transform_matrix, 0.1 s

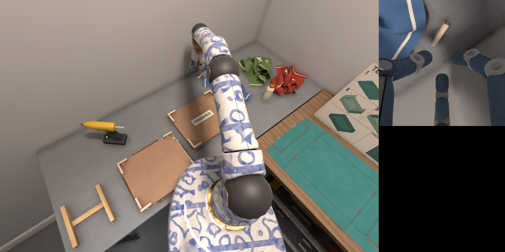R 770 7 77, 25 -8 -96, 72 68 13, 28, tips 0 -22 147, 19 11 146, -19 11 146. Base. Head -6 60. Camera 6 144 765, 49 -5 -87, -10 -100 0
matrix: -0.647 0.719 0.253 0.770 0.726 0.683 -0.084 0.007 -0.233 0.129 -0.964 0.077; gripper: 0.028; thumb: 0.000 -0.022 0.147; index: 0.019 0.011 0.146; middle: -0.019 0.011 0.146
base: 0.000 0.000 0.000
head: -0.099 1.052

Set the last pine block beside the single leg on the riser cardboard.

matrix: -0.647 0.719 0.253 0.769 0.726 0.683 -0.084 0.008 -0.233 0.130 -0.964 0.049; thumb: 0.000 -0.023 0.147; middle: -0.019 0.012 0.146
